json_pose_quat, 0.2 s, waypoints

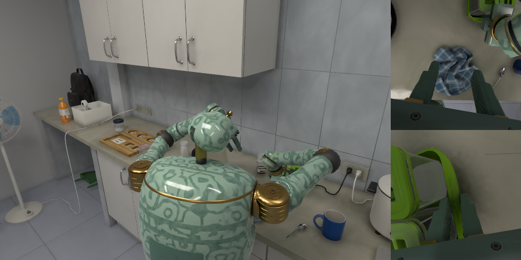R 561 -265 38, 28 -37 -89, -94 8 -33, 15. L 468 -23 267, 21 -42 -88, -33 -88 34, 44. Base. Camera -636 -294 818, 85 37 -37, 38 -92 -3
{"right": {"position": [0.561, -0.265, 0.038], "rotation": [0.018, 0.634, -0.735, 0.238], "gripper": 0.015}, "left": {"position": [0.468, -0.023, 0.267], "rotation": [0.197, 0.959, -0.145, 0.141], "gripper": 0.044}, "base": [0.000, 0.000, 0.000]}

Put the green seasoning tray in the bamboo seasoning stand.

{"right": {"position": [0.550, -0.277, 0.037], "rotation": [0.001, 0.691, -0.684, 0.235], "gripper": 0.000}, "left": {"position": [0.468, -0.024, 0.267], "rotation": [0.196, 0.959, -0.145, 0.141]}}
